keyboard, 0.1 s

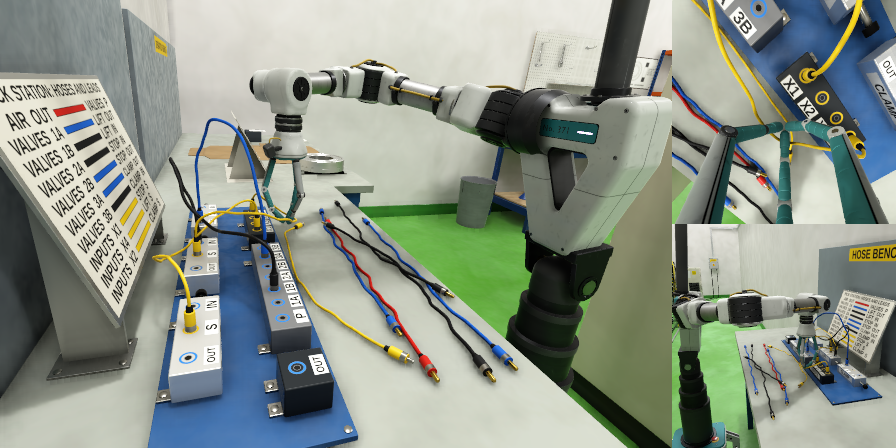R -99 298 825, 0 100 0, -63 0 78, 4, tips 0 -8 200, 8 4 200, -6 5 200. Base. Camera 354, 2 35 94, 100 -6 0

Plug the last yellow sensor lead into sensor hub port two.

> a3 r3
